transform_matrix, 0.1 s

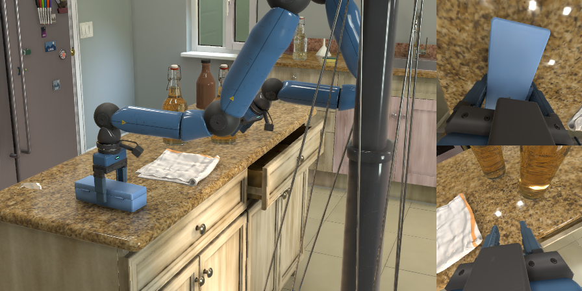R 365 -256 1011, 62 -25 -74, -38 -92 0, 46. L 560 284 947, 0 0 -100, -14 -99 0, 82. Base. Camera -286 1694 1579, 33 -90 -29, -94 -35 0
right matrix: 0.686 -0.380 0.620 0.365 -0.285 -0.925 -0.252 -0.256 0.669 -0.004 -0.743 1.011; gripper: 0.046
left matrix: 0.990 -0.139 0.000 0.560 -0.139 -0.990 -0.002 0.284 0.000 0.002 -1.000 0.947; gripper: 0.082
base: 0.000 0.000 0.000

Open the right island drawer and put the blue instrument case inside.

left matrix: 0.990 -0.139 0.001 0.559 -0.139 -0.990 -0.002 0.283 0.001 0.001 -1.000 0.973; gripper: 0.072
